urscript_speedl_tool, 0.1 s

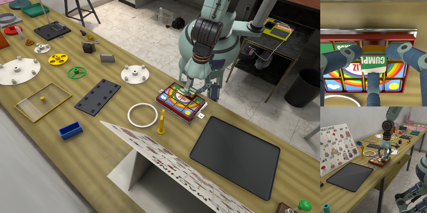R 157 545 539, 0 100 0, 35 0 -94, 35, tips 0 -25 146, 22 13 146, -23 13 146. Base. Camera 609, 3 78 63, 100 -4 0

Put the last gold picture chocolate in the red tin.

speedl(in_tool([-0.005, 0.003, 0.015, 0.00, 0.00, 0.00]), a=5)
rq_move(218)
set_thumb([0.000, 0.000, 0.000])
set_index([0.000, 0.000, 0.000])
set_middle([0.000, 0.000, 0.000])
set_base([0.000, 0.000, 0.00])
